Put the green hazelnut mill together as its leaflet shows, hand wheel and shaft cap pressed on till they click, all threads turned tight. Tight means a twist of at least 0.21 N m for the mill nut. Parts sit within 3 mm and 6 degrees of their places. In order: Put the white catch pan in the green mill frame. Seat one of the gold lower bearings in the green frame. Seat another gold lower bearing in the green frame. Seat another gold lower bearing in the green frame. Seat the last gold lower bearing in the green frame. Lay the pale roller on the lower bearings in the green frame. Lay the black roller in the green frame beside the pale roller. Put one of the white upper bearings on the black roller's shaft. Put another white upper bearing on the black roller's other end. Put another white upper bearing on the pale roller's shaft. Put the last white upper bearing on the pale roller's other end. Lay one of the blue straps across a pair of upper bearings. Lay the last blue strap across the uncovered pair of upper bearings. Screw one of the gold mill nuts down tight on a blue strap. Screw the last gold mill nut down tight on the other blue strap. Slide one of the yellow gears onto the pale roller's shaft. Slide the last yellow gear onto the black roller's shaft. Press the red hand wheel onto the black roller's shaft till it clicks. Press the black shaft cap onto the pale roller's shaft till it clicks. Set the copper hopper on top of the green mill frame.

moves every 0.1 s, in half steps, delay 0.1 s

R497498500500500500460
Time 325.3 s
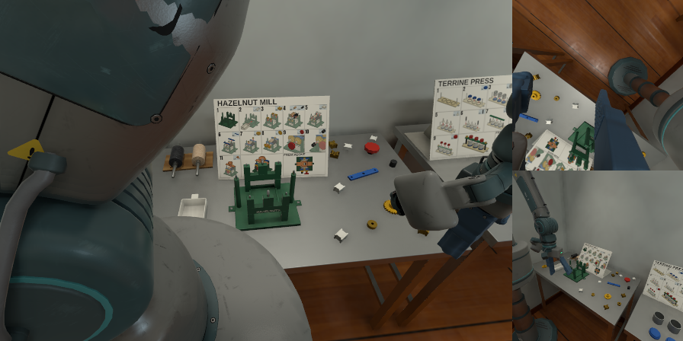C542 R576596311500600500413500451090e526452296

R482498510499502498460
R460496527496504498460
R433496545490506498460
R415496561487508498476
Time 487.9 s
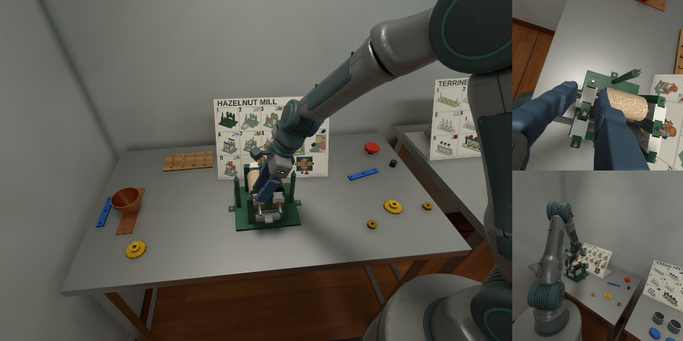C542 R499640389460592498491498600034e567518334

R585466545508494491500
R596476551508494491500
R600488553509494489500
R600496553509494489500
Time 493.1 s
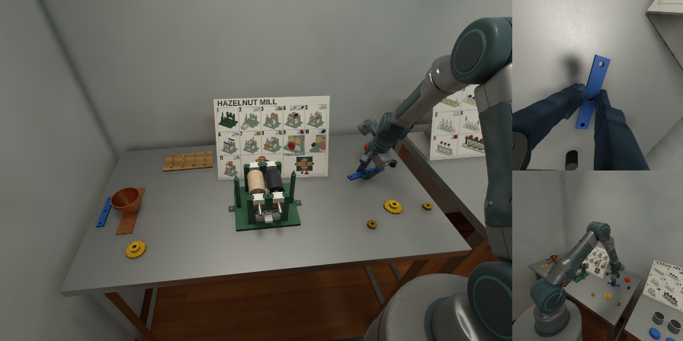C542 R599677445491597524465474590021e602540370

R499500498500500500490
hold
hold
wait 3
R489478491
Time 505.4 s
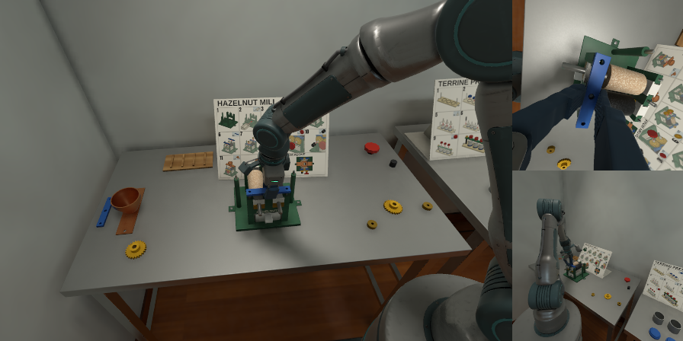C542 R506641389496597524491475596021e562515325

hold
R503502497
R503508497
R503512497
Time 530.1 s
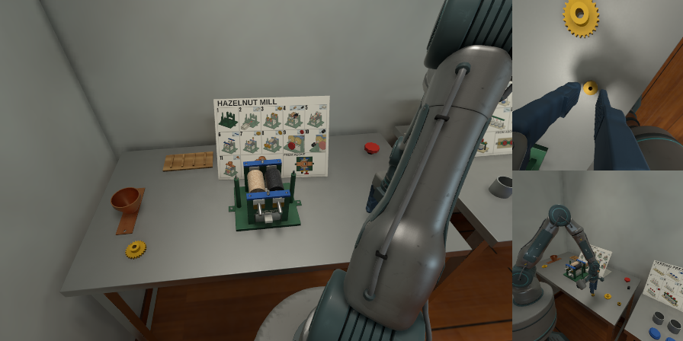C542 R590666377500600500527500404029e564520335

hold
R499498498500500500515
hold
hold
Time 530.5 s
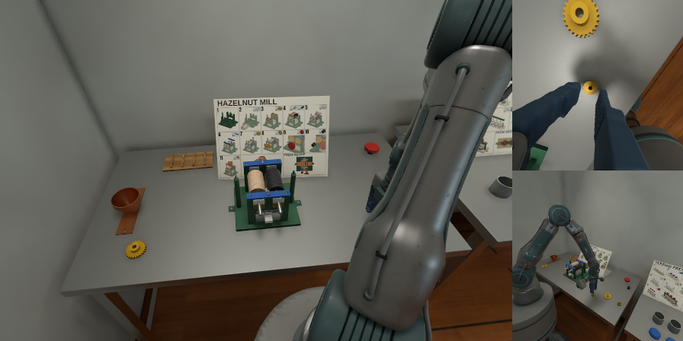C542 R590666377500600500527500404043e564520335

hold
R497510497
R498534494
R498550494
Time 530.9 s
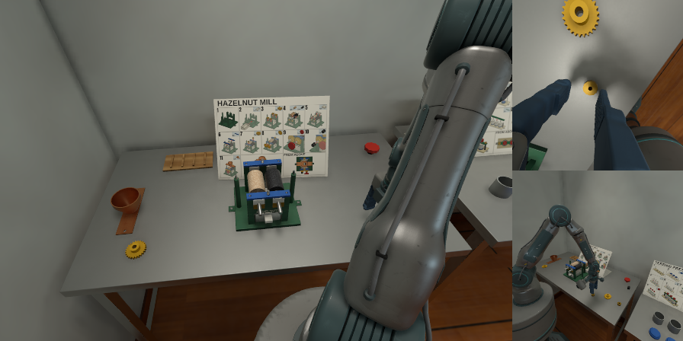C542 R589668377500600500527500404044e564521335

R497550497
R497534500
hold
R499500498
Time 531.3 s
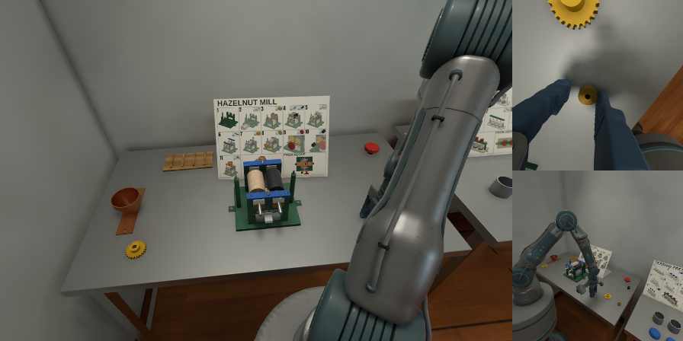C542 R589677377500600500527500404044e568527342

hold
hold
R499498498500500500460
R497498497500500500460
R497498497500500500460
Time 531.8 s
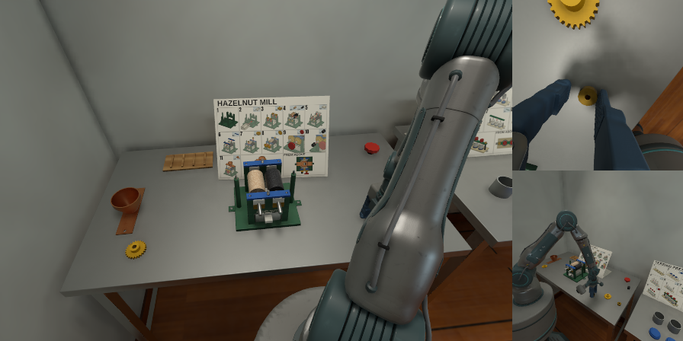C542 R589677377500600500527500404044e568527342

R499496498500500500470
R499496498
hold
R492486499500496500500
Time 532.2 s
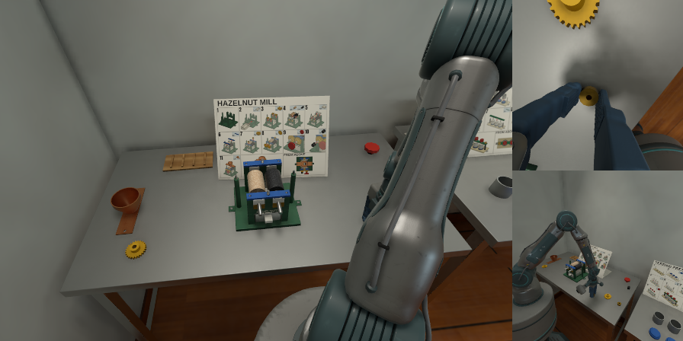C542 R589677376499600500527500404028e568527342

R479464500502490499500
R454446503502480499500
R427438505500470500500
R410438510498462501500
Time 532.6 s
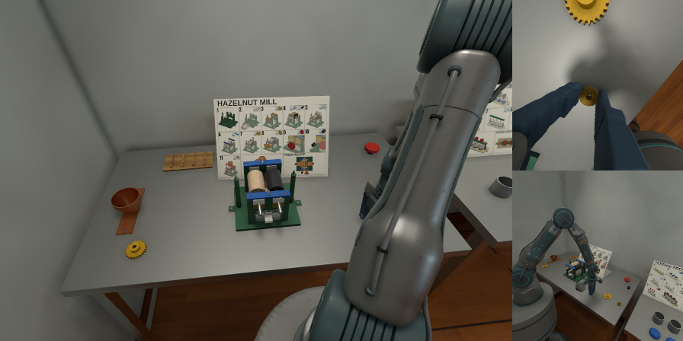C542 R583670377500600500537500407028e560520337

R404438512500458500500
R403438511501458502500
R403436508501458502500
R403438508500458503500
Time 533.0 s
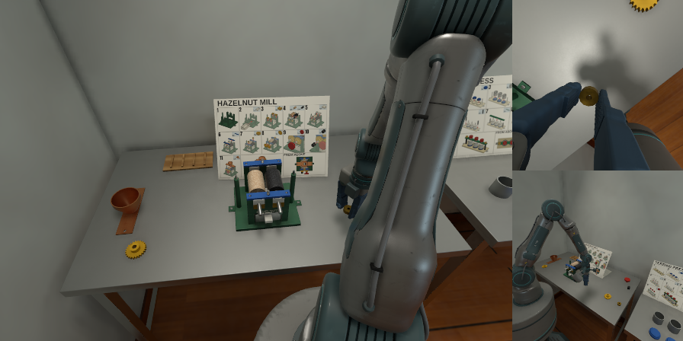C542 R566659379501600500559500419028e549514331

R403438511500458503500
R401440512500458503500
R400444511501456502500
R397452510501454502500
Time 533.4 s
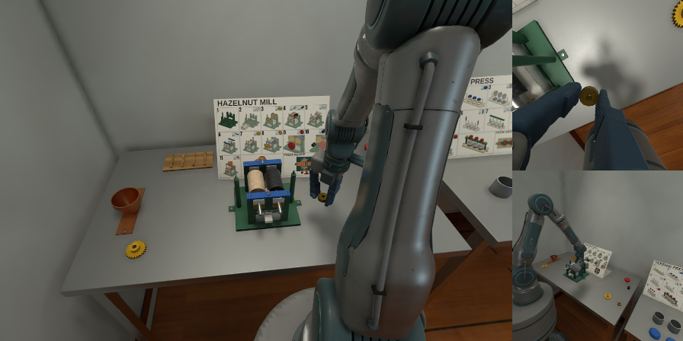C542 R543645381501600500583499444028e536508319

R394460510500454503500
R393468512500454503500
R394474513500454503500
R409484511500460503500
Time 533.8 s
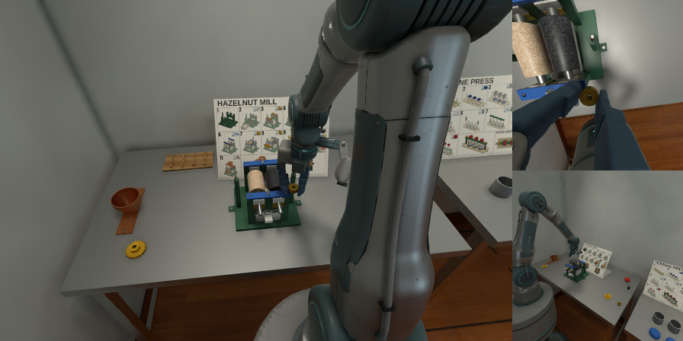C542 R524638383501600501595499470028e530507316

R434496507500470503500
R463502503501482502500
R484502500
hold
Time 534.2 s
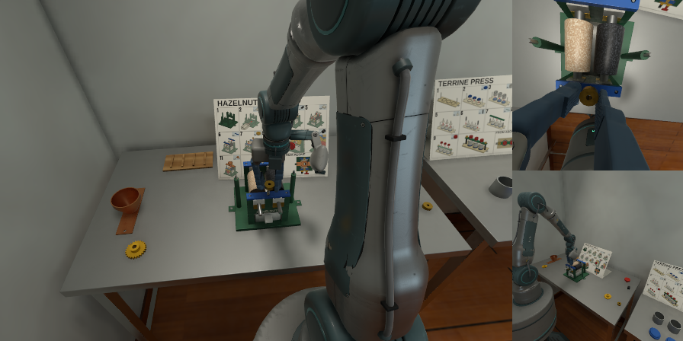C542 R509637385501600501600500493028e525507317

hold
hold
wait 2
R504498499
hold
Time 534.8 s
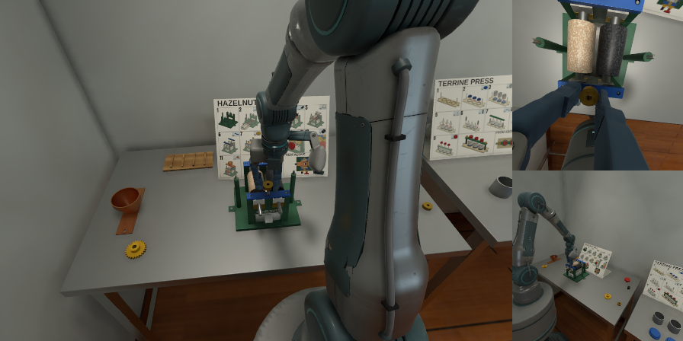C542 R509637385500600501600500493028e526507317

hold
hold
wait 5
R500502497498492501500
R499508496498484501500
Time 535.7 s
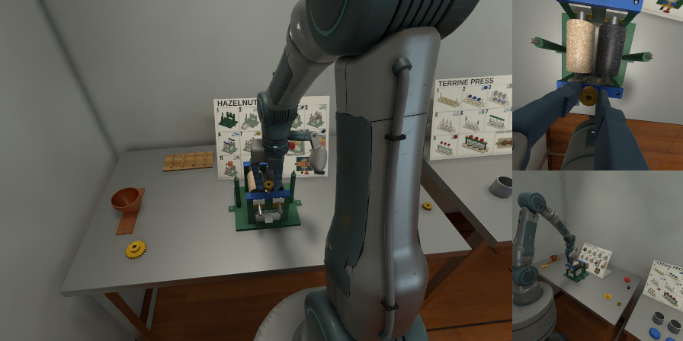C542 R510637385500600501600500493028e526507317

R502508499500486500500
R504506499
R502502499
R497500500
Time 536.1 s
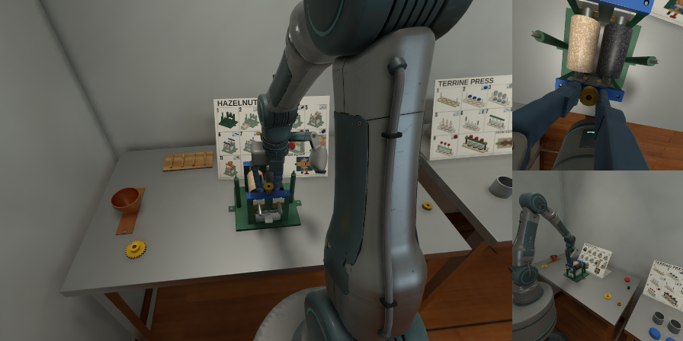C542 R510639385500600500600500501028e525508319

R494498500
R496500495
R499498493
R503498492
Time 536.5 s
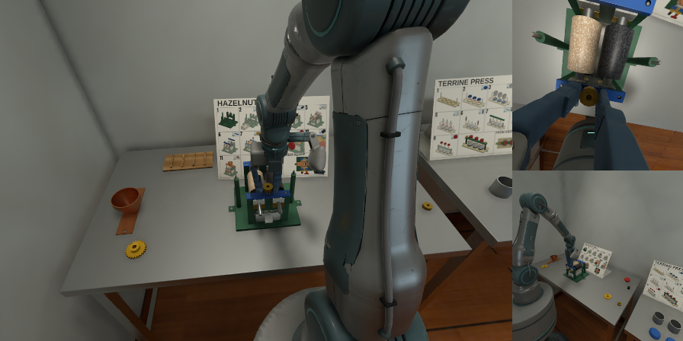C542 R509639385500600501600500501027e525508319

R505498496
R507498499
R503500500
R499500498
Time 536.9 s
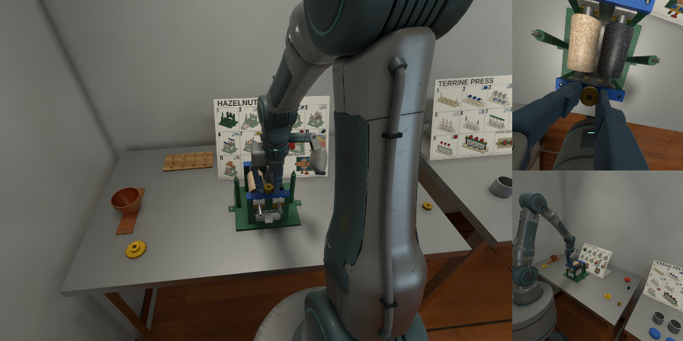C542 R510639385500600501600500501027e525508319

R499504498
R499506498
R500504497
R500500497500500500500
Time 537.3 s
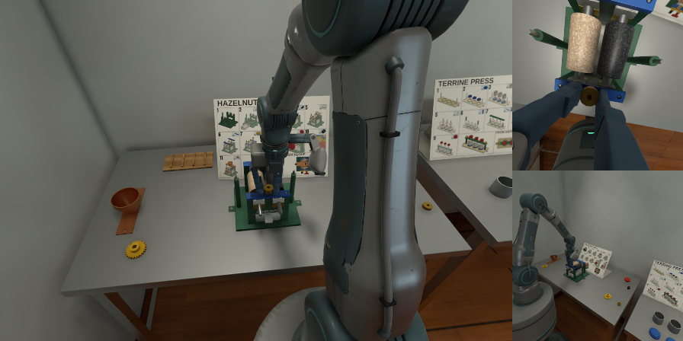C542 R510640385500600500600500501027e525508320

hold
R502496499
hold
R502500499
R502504499
R502506499
